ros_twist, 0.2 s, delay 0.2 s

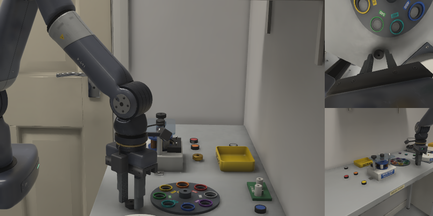R 449 -210 870, -1 0 -100, 75 -66 -1, 36. Camera 499 -1178 1340, 2 96 -26, 100 -1 1

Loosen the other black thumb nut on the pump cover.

twist: {linear: {x: 0.028, y: 0.133, z: 0.173}, angular: {x: -0.01, y: 0.00, z: -0.67}}
gripper: {position: 0.036}
